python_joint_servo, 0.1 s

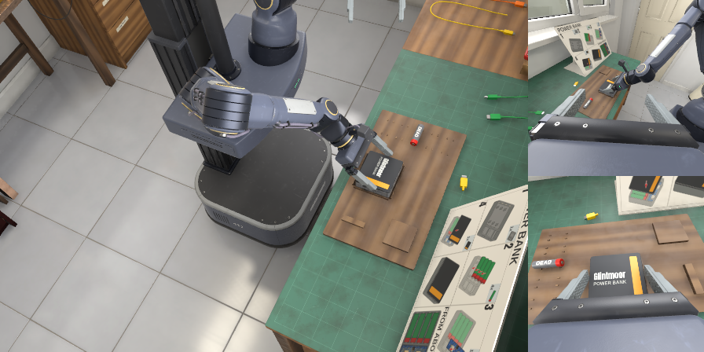R joints 17 39 31 123 50 -43 113, 529 -155 46, 71 0 -70, 0 -100 0, 101. L joints -10 -3 -12 116 52 57 80, 407 101 302, 33 -85 -42, -92 -38 4, 110. Torso joints 429. Base. Camera 750 -835 1270, -34 38 -86, 87 46 -15
right.servo_j([0.302, 0.687, 0.537, 2.142, 0.881, -0.748, 1.981])
right.gripper.move(0.101)
left.servo_j([-0.166, -0.046, -0.216, 2.023, 0.911, 0.991, 1.398])
left.gripper.move(0.110)
torso.move(0.429)
base.move(0.000, 0.000, 0.000)

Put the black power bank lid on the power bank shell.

right.servo_j([0.304, 0.689, 0.536, 2.142, 0.878, -0.747, 1.982])
right.gripper.move(0.110)
left.servo_j([-0.166, -0.045, -0.216, 2.023, 0.912, 0.991, 1.398])
